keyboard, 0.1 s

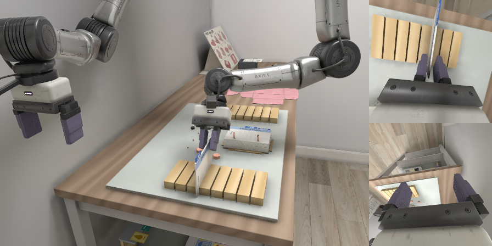R -269 219 491, 0 100 0, -94 0 34, 94. L 43 359 664, -20 82 -54, -94 0 35, 18. Base. Camera 1224, -2 40 92, 100 6 0

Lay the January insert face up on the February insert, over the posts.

-
